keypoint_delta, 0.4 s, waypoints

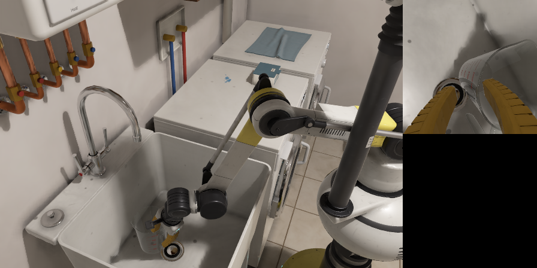R -151 1045 726, -31 93 19, -63 -35 69, 45. Camera 1142, 0 62 78, 100 0 0

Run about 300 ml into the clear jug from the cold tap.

R500493499504502498498499504
